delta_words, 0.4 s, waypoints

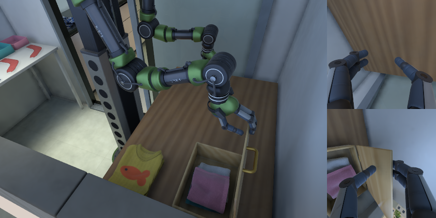R 228 519 424, 65 71 -28, 65 -71 -28, 23, tips 0 -21 145, 12 19 147, -12 19 147. L 260 675 983, 44 87 -24, -55 47 69, 60, tips 0 39 145, 12 -38 146, -12 -38 147. Base. Camera 813, -5 69 72, 100 7 0

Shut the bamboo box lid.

R left 50 down 13 away 22 tipnear 1 tipright 4 open 1t500500500m500501501 L right 0 open 1t500500500i500500500m500500500 B500500500
